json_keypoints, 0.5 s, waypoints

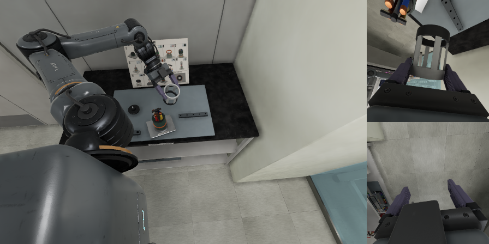R 455 -300 837, 0 0 -100, 0 -100 0, 94. L 216 552 1074, 40 -53 -74, 84 53 7, 74. Base. Head 78 60. Camera 174 65 1623, 10 49 -87, 98 -21 0
{"right": {"points": [454.6, -300.6, 957.0, 454.5, -243.5, 837.0, 454.6, -357.5, 836.9]}, "left": {"points": [167.9, 616.3, 1163.7, 255.5, 577.2, 1077.6, 176.1, 526.9, 1071.1]}, "base": [0.0, 0.0, 0.000], "head": [1.364, 1.047]}

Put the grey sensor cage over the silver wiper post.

{"right": {"points": [454.4, -300.6, 957.5, 454.4, -243.5, 837.6, 454.5, -357.5, 837.4]}, "left": {"points": [82.3, 627.8, 1139.1, 168.0, 556.5, 1077.9, 93.2, 517.6, 1076.6]}, "base": [-0.7, 0.1, 0.000]}
